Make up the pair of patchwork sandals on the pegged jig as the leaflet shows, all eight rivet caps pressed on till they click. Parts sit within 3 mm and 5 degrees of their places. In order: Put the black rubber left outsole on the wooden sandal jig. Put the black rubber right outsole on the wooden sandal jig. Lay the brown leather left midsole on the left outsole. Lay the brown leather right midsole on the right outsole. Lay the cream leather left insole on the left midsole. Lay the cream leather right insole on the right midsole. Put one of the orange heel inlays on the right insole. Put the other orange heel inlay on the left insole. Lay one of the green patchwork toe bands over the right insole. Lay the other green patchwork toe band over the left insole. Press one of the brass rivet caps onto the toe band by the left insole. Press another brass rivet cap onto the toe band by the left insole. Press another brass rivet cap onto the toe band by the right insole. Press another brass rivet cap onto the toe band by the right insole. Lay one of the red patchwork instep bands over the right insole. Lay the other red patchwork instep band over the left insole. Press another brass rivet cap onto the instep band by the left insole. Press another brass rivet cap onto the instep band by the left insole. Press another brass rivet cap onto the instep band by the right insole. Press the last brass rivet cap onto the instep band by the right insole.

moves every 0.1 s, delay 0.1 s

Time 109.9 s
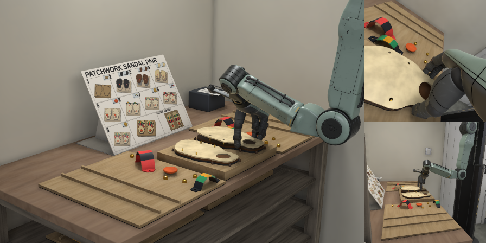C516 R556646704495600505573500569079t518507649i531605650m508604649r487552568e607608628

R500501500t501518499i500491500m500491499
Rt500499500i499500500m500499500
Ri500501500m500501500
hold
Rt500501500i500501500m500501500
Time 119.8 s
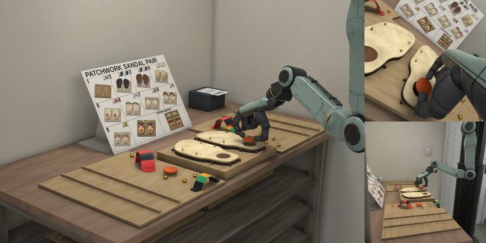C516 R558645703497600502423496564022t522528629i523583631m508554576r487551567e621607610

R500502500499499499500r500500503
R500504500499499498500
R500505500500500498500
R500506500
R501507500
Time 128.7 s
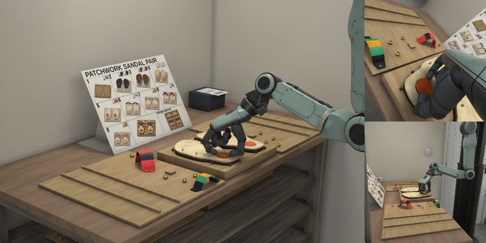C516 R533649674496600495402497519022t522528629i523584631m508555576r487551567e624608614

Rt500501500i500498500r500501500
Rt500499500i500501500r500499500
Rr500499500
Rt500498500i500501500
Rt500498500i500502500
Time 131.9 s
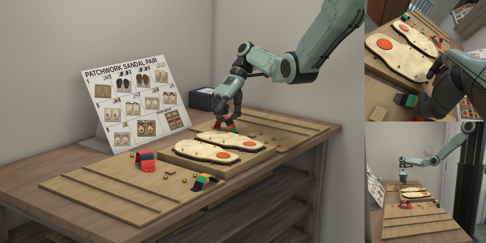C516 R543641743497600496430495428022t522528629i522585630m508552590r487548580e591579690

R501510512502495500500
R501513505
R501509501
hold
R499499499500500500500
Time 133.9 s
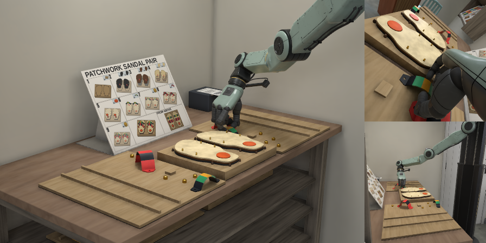C516 R544652749497600498436496423019t522529629i523583630m508552590r487548580e587566702

Ri500495500
Rt500501500i500495500
Rt500502500i500498500
Rt500499500m500500499
Rt500502499i500497499m500500497r500500497
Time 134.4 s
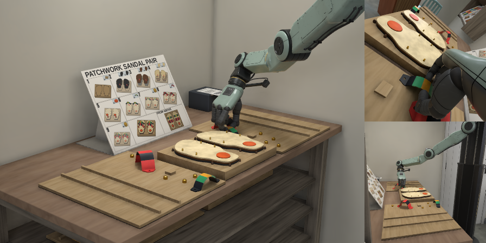C516 R544652749497600498436496423013t522533629i523577631m508552590r487548580e588566701

Rm500499496r500500496
R500499500t500504499i500496499m500500496
R500493500i501496499m500500496r500500496
R500486499m500500496
R500480498500503500500m500500496r500500497
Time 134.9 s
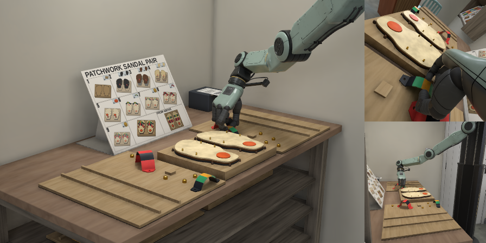C516 R544651749497600498436496423012t522534629i523577631m508552585r487548576e588567701

R499476497500505499500m500500496r500501497
R498477495500507499500
R497481493499512500500i500495498m500501497r500501497
R497486491499516500500
R497490489500517500500r500501498
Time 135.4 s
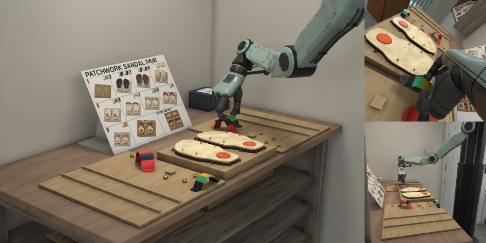C516 R543639747497600498427497432011t522534629i524577631m508552579r487550571e591578692

R496493488500517500500
R496495489499518500500
R496496490499518500500
R496498490500518500500
R496499489500518501500
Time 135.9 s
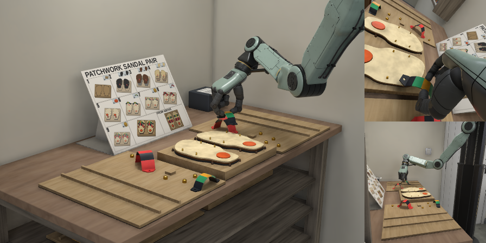C516 R541635741498600499408497460012t522534629i523577631m508553578r487550569e596590679

R496499489500517501500
R496499489500517500500
R496500490500518500500
R496501490500518500500
R496501489500517500500
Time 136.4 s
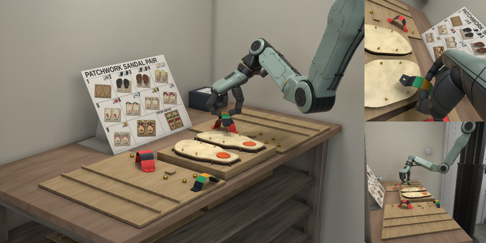C516 R538635736497600500400497494012t522534629i523577631m508553578r487550569e599598665

R496500489500517501500
R497500490501517501500
R497500490501517500500
R496500489500518500500
R496501489500518500500
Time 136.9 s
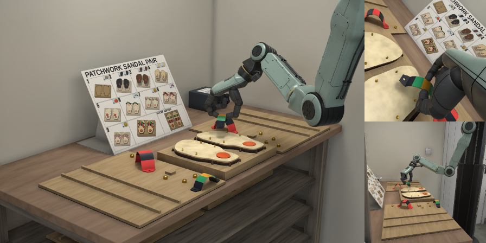C516 R536635730497600501404497528012t522534629i523577631m508553578r487550569e602604651

R496501490500517500500
R496500490500516501500
R497502490500515501500
R498505492500513500500
R498507495501508500500
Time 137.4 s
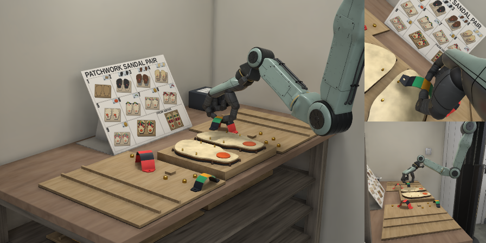C516 R534635724496600501418496557012t522534629i523577631m508553578r487550569e605607640

R499509497501504500500
hold
R500502500
hold
hold
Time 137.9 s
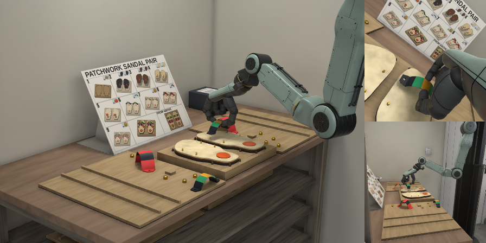C516 R534639723497600503423496564012t522534629i523577631m508553578r487550569e606607637

R500503501499501499500
R500506501498501498500
R499508501
R499508501
R500507500500501500500
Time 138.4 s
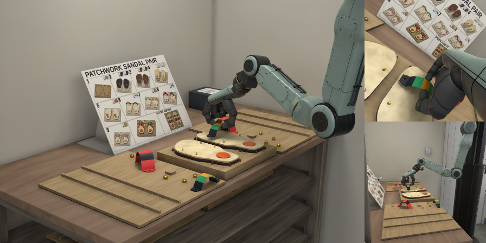C516 R533641724499600501424498565012t522534629i523577631m508553578r487550569e606607638

R501506499
hold
R500501500i500497499
Rt500501500i500499500
Rt500499500i500501500
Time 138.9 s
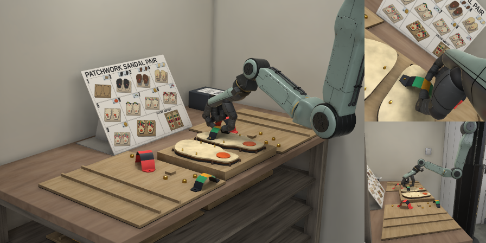C516 R534644723499600501424499565012t522534629i523577631m508553578r487550569e606607637

hold
Rt500499500
Rt500498500i500501500
Rt500496501i499503500
Rt500492500i499508499m500499503r500499503
Rt500495499i499506499m500499507r500499506
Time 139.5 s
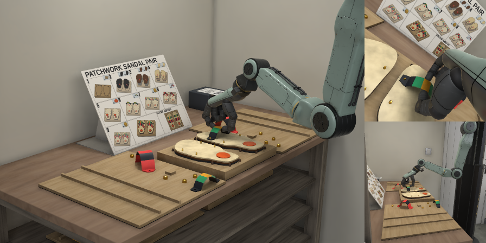C516 R534644723499600501424498565016t522531629i523579631m508553578r487550569e606607637

Rt500499499m500500507r500498507
Rm500500507r500499506
Rm500500505r500499505
Rr500500503
Rr500500502
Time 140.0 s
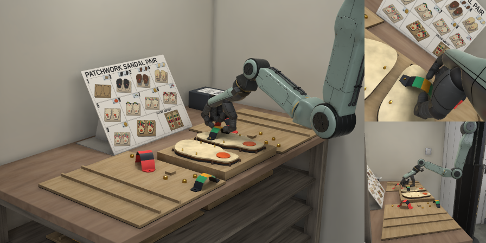C516 R534644723499600501424498565022t522527629i522585630m508552588r487548578e606607637

hold
R500498500
R499493499
R498487496
R495486485
R491488472
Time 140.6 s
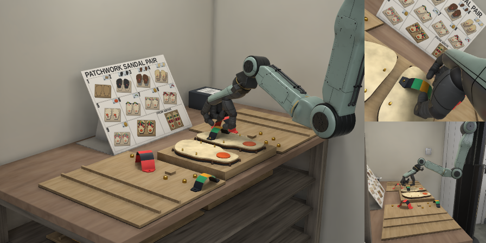C516 R533640723498600501424498565022t522528629i522585630m508552589r487548580e606607637

R488493460
R485496453
R485497451
R486497452500500501500
R488497451
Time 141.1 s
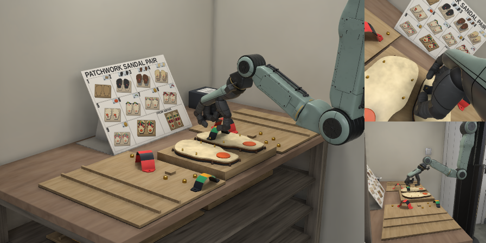C516 R526636701499600501424498566022t522528629i522585630m508552589r487548580e610608627

R490497450
R492497450
R494498450500501500500
R496498449
R498498449
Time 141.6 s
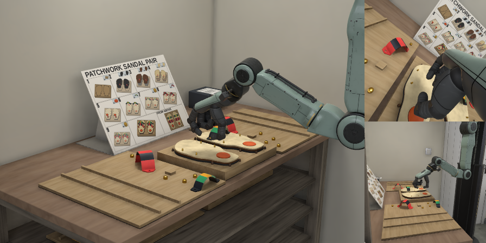C516 R520635673498600503425497566022t522528629i522585630m508552589r487548580e620608621

R499498450
R499498452
R500498456499500500500
R500498460
R499499470
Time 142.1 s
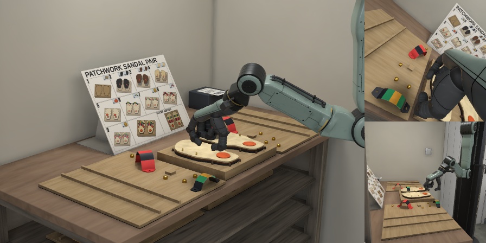C516 R519633646497600503426496567022t522528629i522585630m508552589r487548580e626608622

R499500480
R500500490
R500500497499500500500
hold
hold
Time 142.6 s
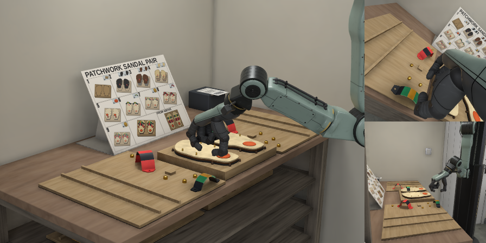C516 R519633636497600503426496567022t522528629i522585630m508552589r487548580e626608624

R499502501
R499508500e500508500
R500516500e500517500
R500522500e501521500
R500523500e502520500
R500521500e501519500
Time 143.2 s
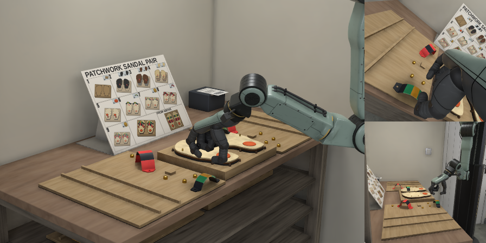C516 R518640636497600502426496567022t522528629i522585630m508552589r487548580e626614624

R500516500e499519500
Re498513500
R500501500
hold
hold
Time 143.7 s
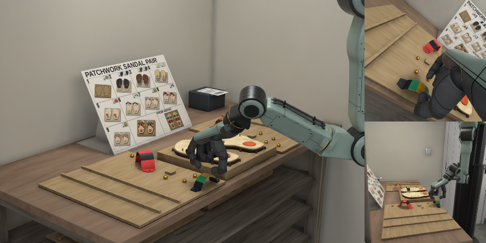C516 R518646636497600502426496567022t522528629i522585630m508552589r487548580e625621624

hold
R500506501
R499512501
R499514501
R500512500
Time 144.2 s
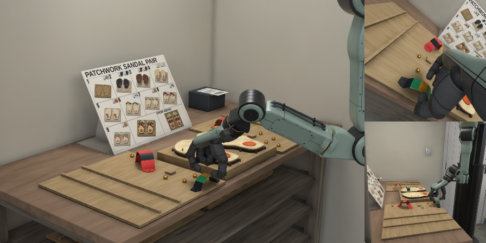C516 R518650637497600502426497567022t522528629i522585630m508552589r487548580e626621624

R501508500
hold
R500500500
Rt500502500i500499500
Rt500505500i501495500
hold
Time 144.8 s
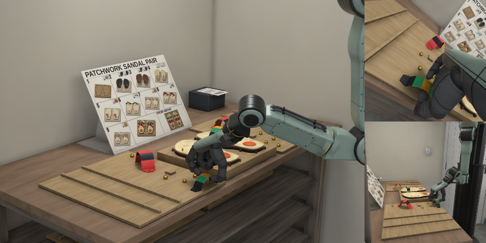C516 R518652637497600502426496567021t522529629i522585630m508552589r487548580e627621624

Ri501495500
Ri500495500
Rt500501500
Rt500502500i500495500
Rt500499500i500499500
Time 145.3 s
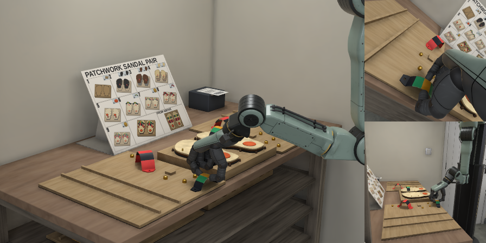C516 R518652637497600502426496567013t522533629i523578630m508552589r487548580e627621624

Rt500502499i500498499m500500497r500500497
Rm500500496r500500496
R500499500t501504499i501496499
R500493500m500500496r500500496
R499486502t500503499i501495499m500500496
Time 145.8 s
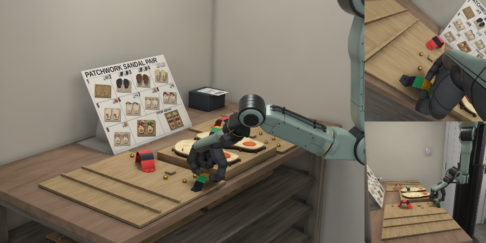C516 R518652637497600502426496567012t522534629i524577631m508552585r487548576e627621624

R498478509500499500500m500500496r500500497
R497474518m500500496r500501497
R495480532
R492489544
R491493549m500501498r500501498
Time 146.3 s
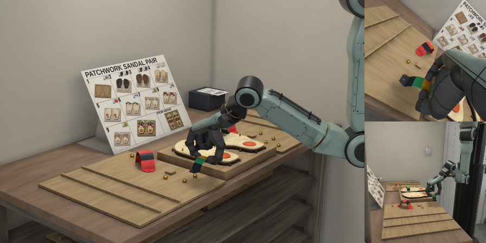C516 R517641648497600502425497566011t522534629i524577631m508552579r487549571e622622623

R492494550
R492494549501499500500
R492493549
R491493550
R491494549
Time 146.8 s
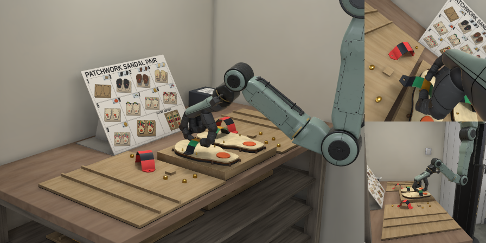C516 R513637675498600502424497565012t522534629i524577631m508553578r487550569e610622625

R492496544
R494498536501499500500
R496504522
R498510509
R500508502
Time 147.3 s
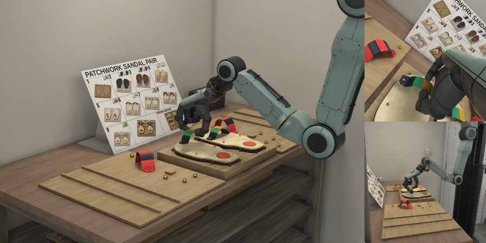C516 R510638695498600502423497564012t522534629i524577631m508553578r487550569e600620634

hold
hold
hold
R500505499500502501500
R501509499
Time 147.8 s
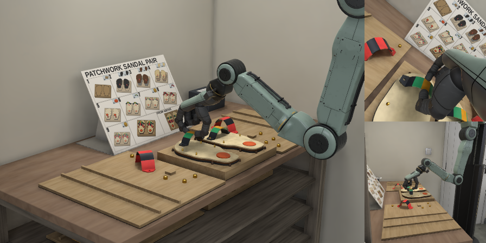C516 R510639695497600502424496565012t522534629i524577631m508553578r487550569e600620633

R501510499
R500509500500501500500
R500506500
R500502500t500502499i500496498r500501500
Rt500501500i500499500r500501500
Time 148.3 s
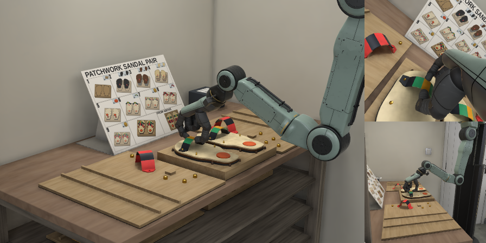C516 R510644695497600502425496566012t522534629i524577631m508553578r487550569e602621632

Rt500499500i500501500r500499500
Rr500499500
Rt500499500i500501500
Rt500498500
Rt500496500i500503500
Rt500492501i499508499m500499503r500499503
Rt500495500i499506499m500500507r500499506
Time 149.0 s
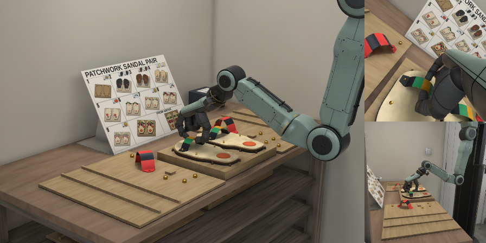C516 R510644695497600502425496566016t522531629i523579631m508553578r487550569e603621632

Rt500499499m500499508r500499507
Rt500501499m500500507r500500506
Rm500500505r500500504
Rr500500503
Rm500500502
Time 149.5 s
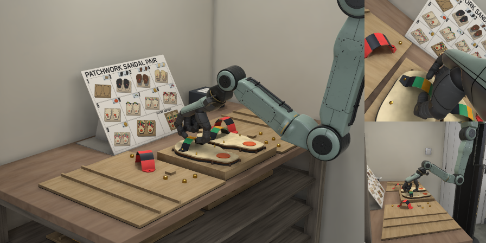C516 R510644695497600502425496566022t522527629i522585630m508552587r487549578e603621632

hold
R500499500t500502500i500498500
R500494500t500505500i501495500
R500488498
R501486488i501495500
R501488476500499500500t500502500
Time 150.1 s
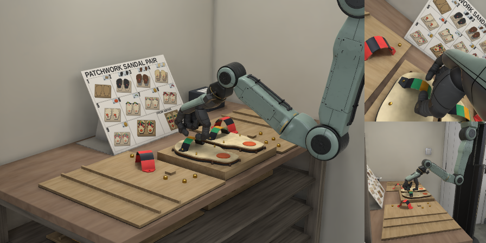C516 R510640694497600502425496566016t522531629i523580630m508552589r487549579e602621632

R502496464
R502505456t500502500
R502510453499499499500t500499500i500499500
R502510453t500501499i500496499m500500497r500500498
R502509454499498500500t500501500i500499500m500500501r500500501
